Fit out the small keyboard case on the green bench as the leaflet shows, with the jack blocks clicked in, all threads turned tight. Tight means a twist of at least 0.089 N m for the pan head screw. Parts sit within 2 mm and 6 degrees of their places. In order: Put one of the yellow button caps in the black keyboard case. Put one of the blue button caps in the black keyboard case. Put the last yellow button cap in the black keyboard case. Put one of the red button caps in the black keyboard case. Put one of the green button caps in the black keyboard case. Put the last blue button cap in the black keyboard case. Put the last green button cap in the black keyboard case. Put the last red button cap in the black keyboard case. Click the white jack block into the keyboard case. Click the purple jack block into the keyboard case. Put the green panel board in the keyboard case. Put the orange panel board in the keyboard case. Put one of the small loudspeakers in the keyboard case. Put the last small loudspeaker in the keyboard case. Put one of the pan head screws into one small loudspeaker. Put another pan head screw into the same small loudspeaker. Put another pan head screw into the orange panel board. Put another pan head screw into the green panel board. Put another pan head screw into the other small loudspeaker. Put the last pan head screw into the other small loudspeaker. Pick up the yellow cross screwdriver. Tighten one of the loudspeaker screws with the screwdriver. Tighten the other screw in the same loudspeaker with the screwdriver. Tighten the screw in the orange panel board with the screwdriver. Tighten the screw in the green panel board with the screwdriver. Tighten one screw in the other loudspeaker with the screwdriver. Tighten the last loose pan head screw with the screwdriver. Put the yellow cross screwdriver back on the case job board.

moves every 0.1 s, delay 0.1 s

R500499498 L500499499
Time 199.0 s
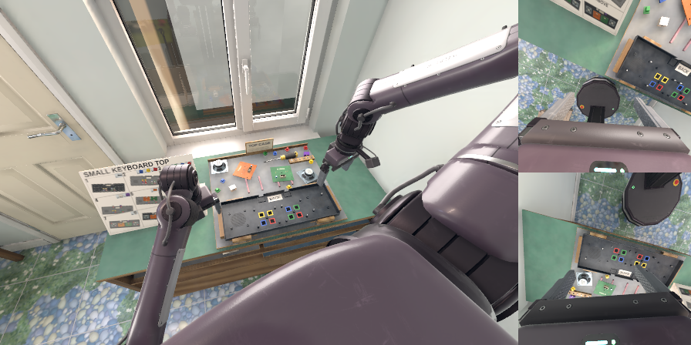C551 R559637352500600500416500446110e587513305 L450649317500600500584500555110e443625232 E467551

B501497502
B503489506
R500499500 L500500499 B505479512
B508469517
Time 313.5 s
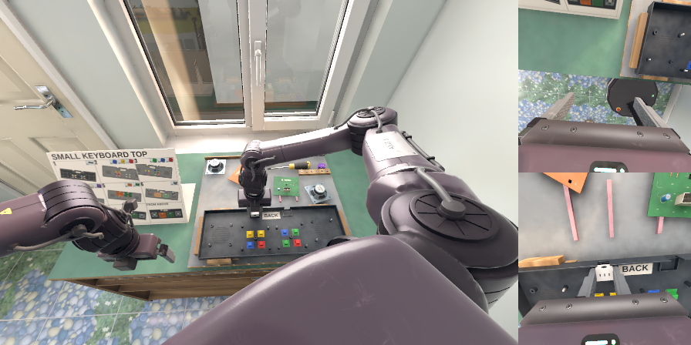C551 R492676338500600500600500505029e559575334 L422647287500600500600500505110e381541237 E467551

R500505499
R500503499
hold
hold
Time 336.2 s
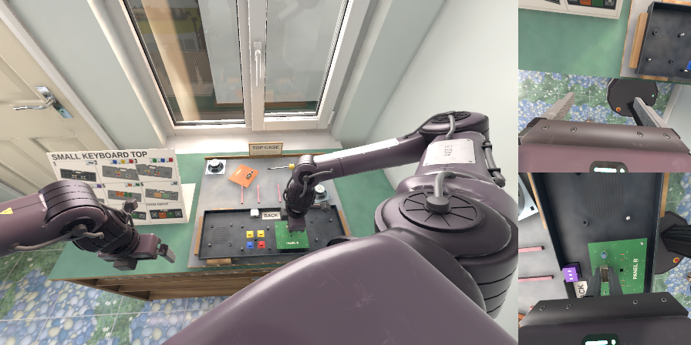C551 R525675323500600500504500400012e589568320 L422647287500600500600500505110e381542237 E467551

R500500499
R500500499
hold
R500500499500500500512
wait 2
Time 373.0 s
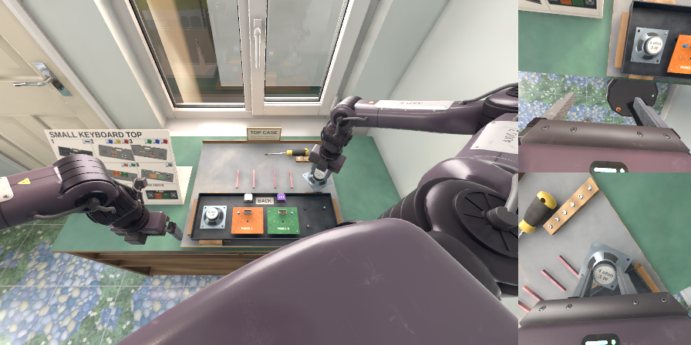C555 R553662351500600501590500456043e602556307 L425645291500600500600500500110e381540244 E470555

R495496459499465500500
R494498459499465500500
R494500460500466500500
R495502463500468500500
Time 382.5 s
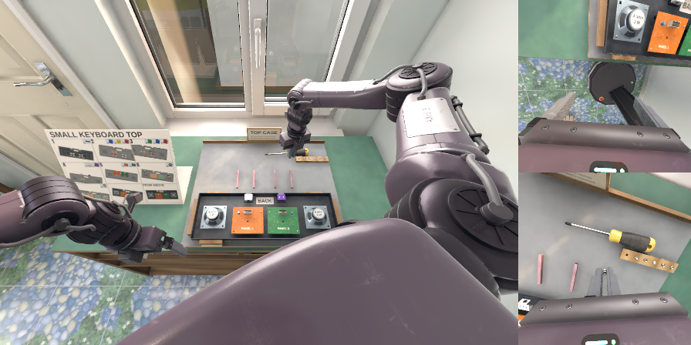C555 R526664380500600500588500548008e571558332 L434645278528596493596472501110e374546229 E470555

R462491474499465500500 L507499489498500493500
R461492475500466500500 L504499493499500496500
R462494474500466500500
R462495474500466500500
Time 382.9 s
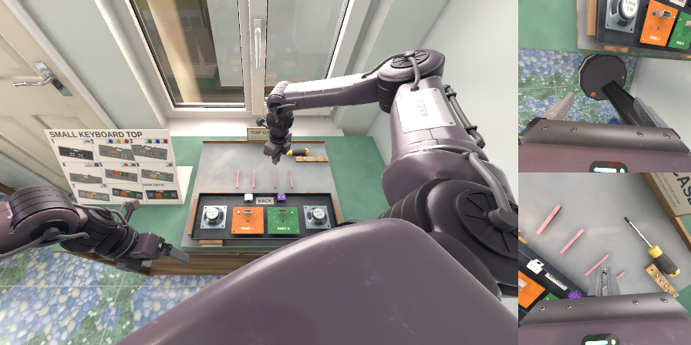C555 R509661369501600500551500586008e564554335 L436645275535593491594465501110e373546227 E470555

R462496474499466500500
R462496474499466501500
R462497474500466501500
R462498474500466501500e465494503
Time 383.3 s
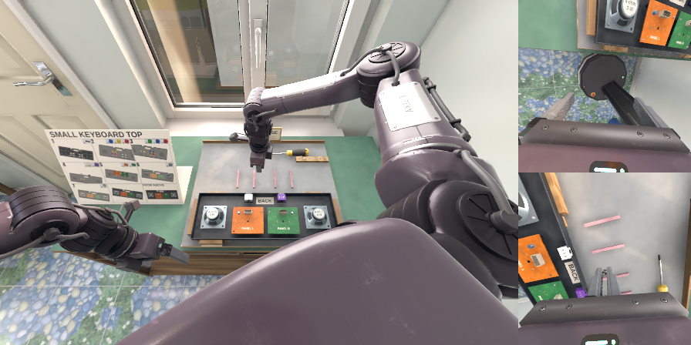C555 R492660358500600500501500600008e553553337 L436645275535593491594465501110e373546227 E470555

R462499474500466500500
R462499475500466500500
R463500474500466500500
R463501475500466501500
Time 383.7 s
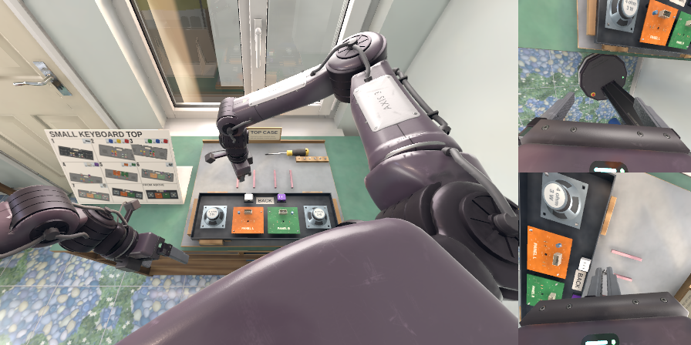C555 R475660347501600500450501587008e537550337 L436645275535593491594465501110e373546227 E470555

R463503475500466501500
R463504475500466500500
R463505474500466500500
R465507475500467500500
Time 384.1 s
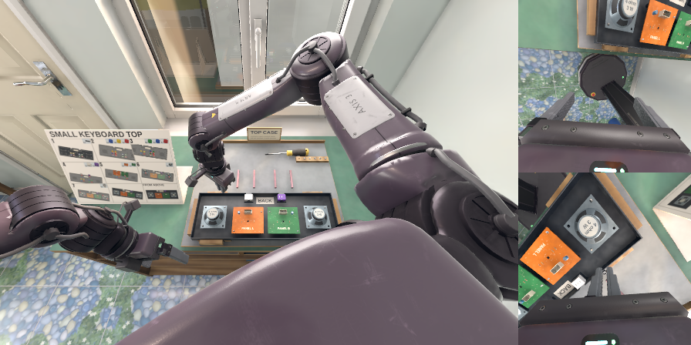C555 R459662336501600499413501550008e520550334 L436645275535593491594465501110e374546227 E470555

R469509479500471500500
R474511482500476501500
R482514488500483501500
R491516493500490501500 L502499499
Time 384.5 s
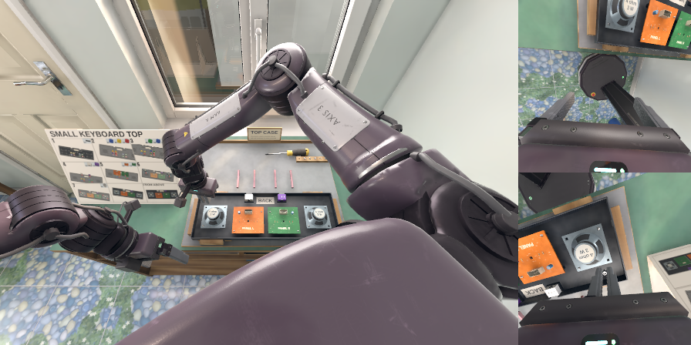C555 R447667329501600500401501515008e507552329 L436645275535593491594465501110e374546227 E470555

R497514497
R501510499500499500500
R502505499
hold
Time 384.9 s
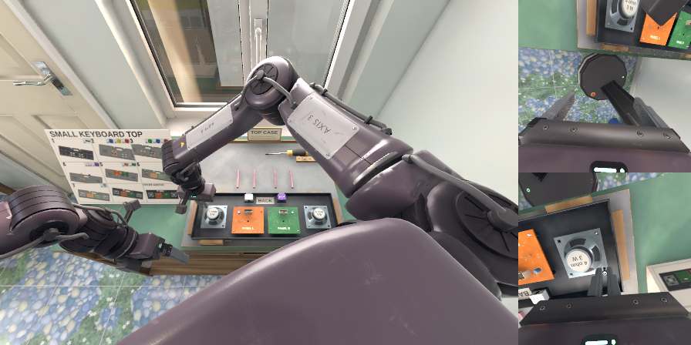C555 R446672328501600499401501511008e505556327 L436645275535593491594465501110e374546227 E470555

hold
hold
R501499500
L502500500
L503500501
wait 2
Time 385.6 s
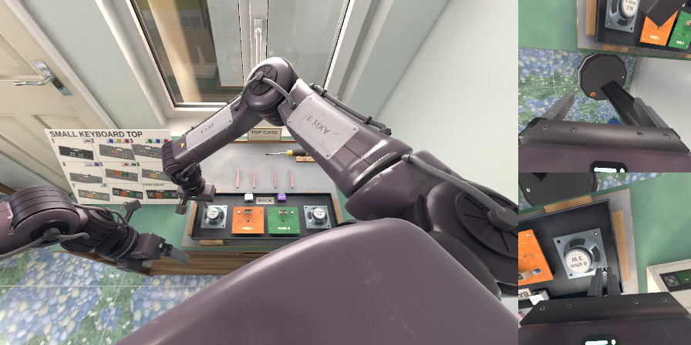C555 R446672328501600499401501511008e505556327 L436645275535593491594465501110e374546227 E470555

L501499499
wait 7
R502500500
R503500501
hold
hold
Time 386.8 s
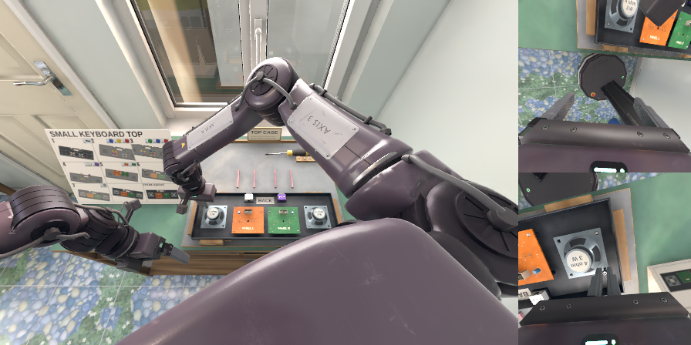C555 R446672328501600499401501511008e505556327 L436645275535593491594465501110e374546227 E470555

R501499499
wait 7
R501502500501500501500
R501504501
R502505501
R502504500
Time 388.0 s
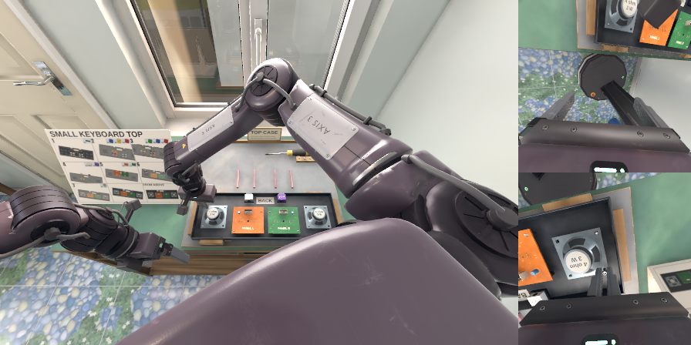C555 R446673328500600500401500511008e505556327 L436645275535593491594465501110e374546227 E470555

R502503499
R502504499
hold
hold
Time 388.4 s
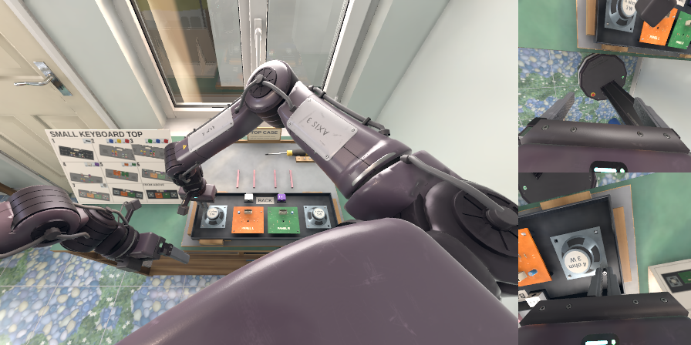C555 R446674329500600501401500511008e505557328 L436645275535593491594465501110e373546228 E470555

R502501499
R502498499
hold
R501498498
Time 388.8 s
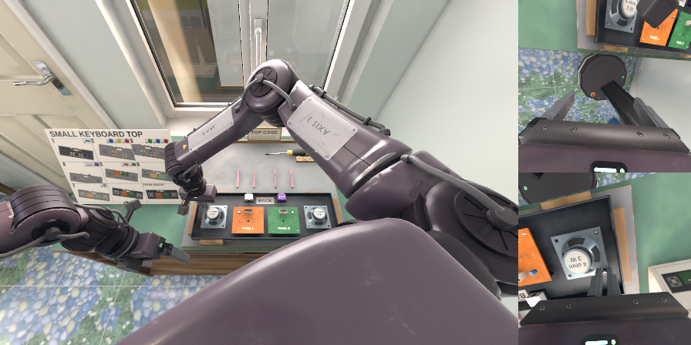C555 R446673328500600500401500511008e505556327 L436645275535593491594465501110e374546227 E470555

R501500498
R501502499
R502503500
R502503500
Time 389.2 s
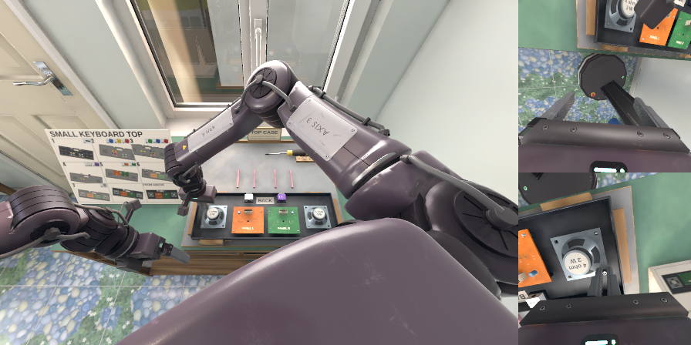C555 R446674328500600500401500511008e505557327 L436645275535593491594465501110e374546227 E470555

hold
hold
R501501500500524500500
R501501500500548500500
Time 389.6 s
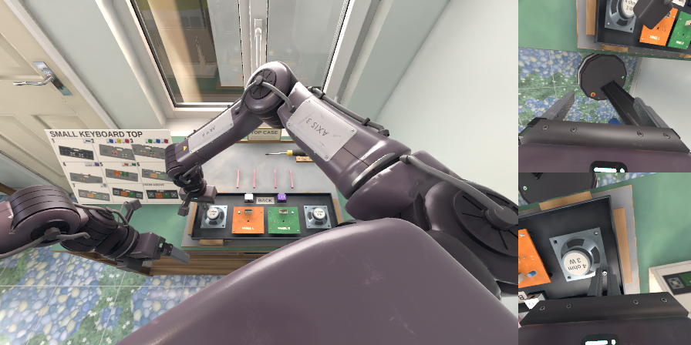C555 R446675328500600500401500516008e505557327 L436645275535593491594465501110e374546227 E470555

R501501500500557501500
R502501499500558501500
R502501499499558501500
R502501499499558500500
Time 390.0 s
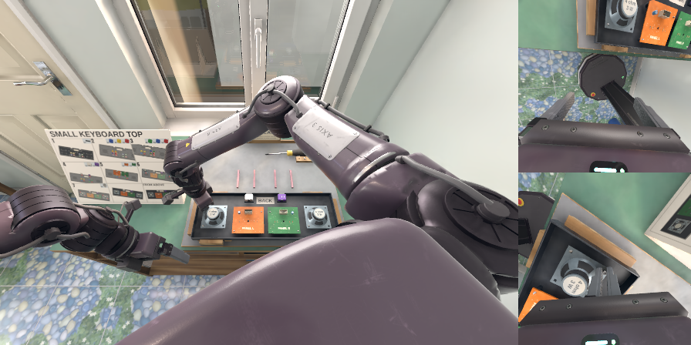C555 R446675328499600500456499590008e510566329 L436645275535593491594465501110e374546227 E470555

R502501499499558500500
R502501499500558500500
R502501499500558500500
R502501498499558501500
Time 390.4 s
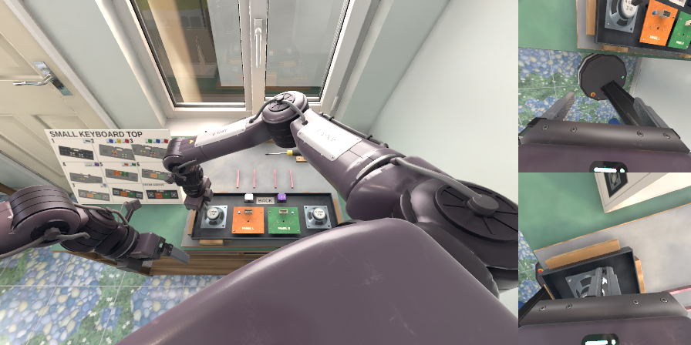C555 R446675329500600501540499592008e513574329 L436645275535593491594465501110e374546227 E470555

R502501498499558501500
R502501498499558500500
R502501498499558500500
R502501498499559500500
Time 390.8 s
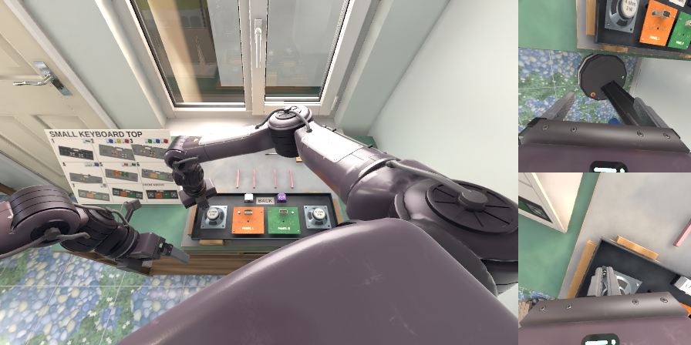C555 R446675328500600501596500528008e516580327 L436645275535593491594465501110e374546227 E470555

R502501498499558500500
R501501498499558501500e501510495
R501501499500558501500e499502498
R501501499499558500500
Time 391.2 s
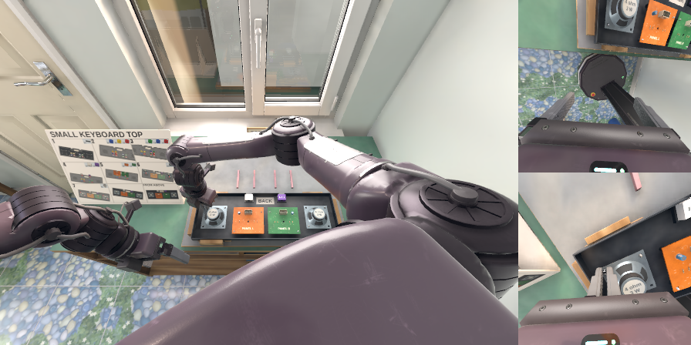C555 R446675328500600501583501445008e517584326 L436645275535593491594465501110e374546227 E470555

R501501499499558500500e498503498
R500501499500558501500e499499500
R500501499500558501500e498501499
R500501499500558501500e499501499
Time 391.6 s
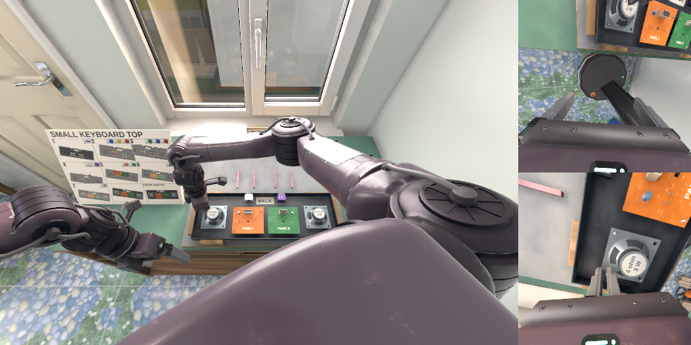C555 R446675328500600500511500401008e517585326 L436645275535593491594465501110e373546227 E470555

R500501499500558501500e498500499
R500501500499558501500e498501499
R500501500499558501500e498501499
R500501500500554501500
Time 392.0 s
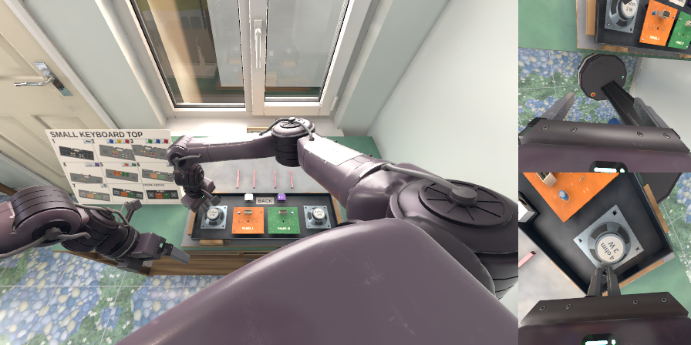C555 R446675328500600500431500428008e517585326 L436645275535593491594465501110e374546228 E470555

R500501500500534500500e499502498
hold
hold
hold
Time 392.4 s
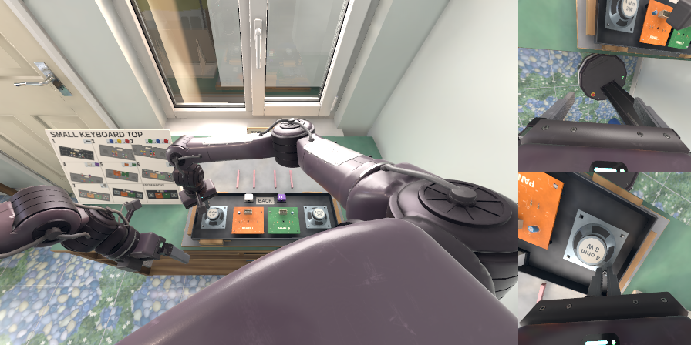C555 R446675328500600500413500451008e516586326 L436645275535593491594465501110e374546228 E470555

R501501500500501501510
R501501500500501501506
R501501500500500500500
hold
hold
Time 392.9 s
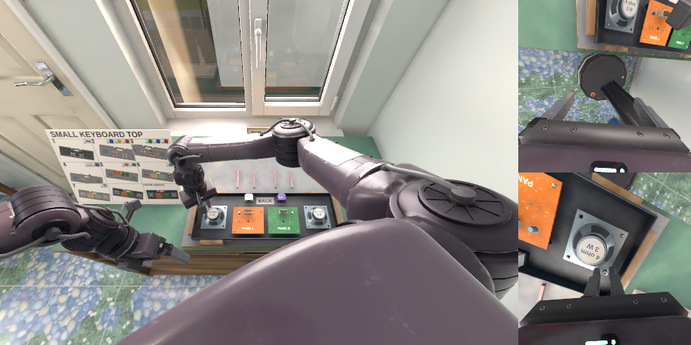C555 R446676328500600500413500451014e517586326 L436645275535593491594465501110e374546227 E470555

hold
hold
R501499500
hold
hold
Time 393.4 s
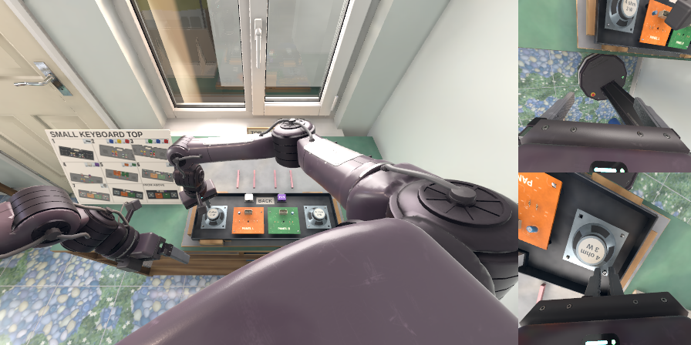C555 R446676328500600500413500451014e517586326 L436645275535593491594465501110e374546227 E470555

hold
R501493499
R503487500500499500500e500492504
R510487505500494500500e506485509
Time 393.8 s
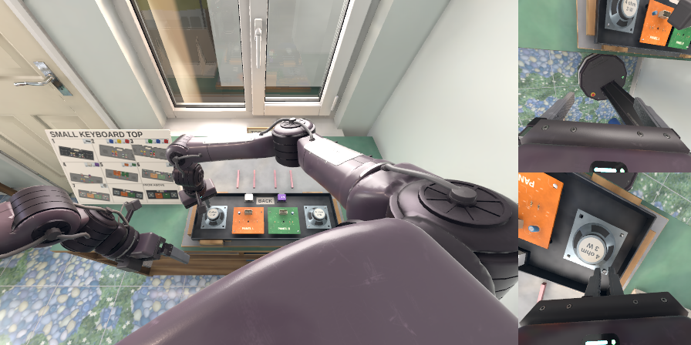C555 R446673328500600500413500451014e517584326 L436645275535593491594465501110e374546227 E470555

R519489511500487500500e514481513
R531492518500479500500e524478516
R539493523500472500500e532481515
R543495525500469500500e536485512
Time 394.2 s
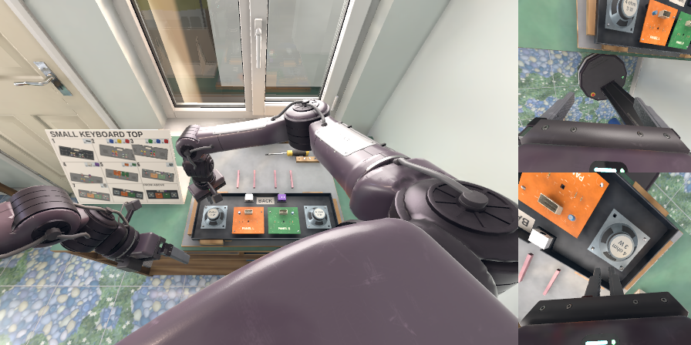C555 R458669336500600500432500427014e528576333 L436645275535593491594465501110e374546227 E470555

R544496525500468500500e537487509
R544497526500468500500e535486507
R544498526500468500500
R544498526500468500500
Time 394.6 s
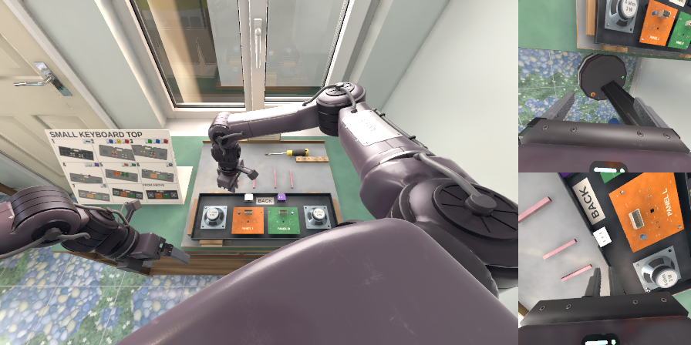C555 R477668347499600500474500403014e544569336 L436645275535593491594465501110e373546227 E470555

R544498526500468500500
R544499526501468500500
R544500526501467500500
R543500525500467499500
